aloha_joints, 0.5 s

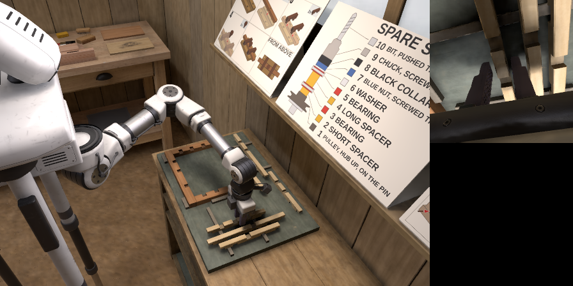R joints -34 98 103 113 87 75 105, 664 -164 838, 0 0 -100, -4 -100 0, 27. Torso joints 630. Base. Camera 271 -795 1770, 33 70 -63, 90 -43 0
[-0.586, 1.710, 1.796, 1.968, 1.524, 1.310, 1.826, 0.24, 0.630, 0.000, 0.000, 0.000]

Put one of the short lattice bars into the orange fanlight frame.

[-0.585, 1.707, 1.801, 1.968, 1.530, 1.306, 1.824, 0.00, 0.630, 0.000, 0.000, 0.000]
